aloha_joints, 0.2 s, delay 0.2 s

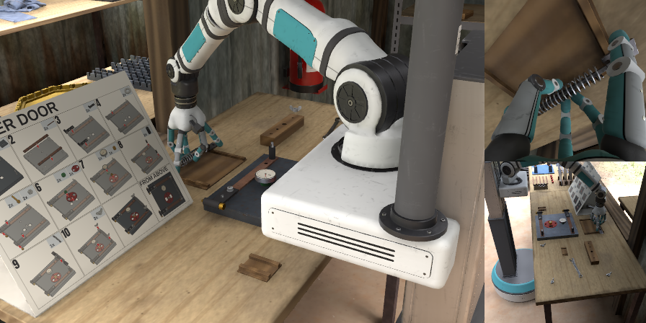R joints 24 65 64 0 51 -23, 677 -275 30, 0 0 -100, 100 -3 0, 23, tips 0 -20 146, 97 -31 141, 10 16 146, -11 16 146, -100 -32 140. Torso joints 788. Base. Camera -206 846 704, 48 -76 -44, -85 -52 -3
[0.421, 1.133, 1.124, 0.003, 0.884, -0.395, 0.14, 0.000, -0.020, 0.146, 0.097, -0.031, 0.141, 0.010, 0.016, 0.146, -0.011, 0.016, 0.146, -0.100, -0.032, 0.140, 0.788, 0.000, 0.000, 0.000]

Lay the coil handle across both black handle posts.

[0.421, 1.093, 1.142, 0.003, 0.906, -0.394, 0.05, 0.000, -0.006, 0.138, 0.093, -0.030, 0.144, 0.006, 0.003, 0.140, -0.007, 0.006, 0.140, -0.097, -0.031, 0.142, 0.788, 0.000, 0.000, 0.000]
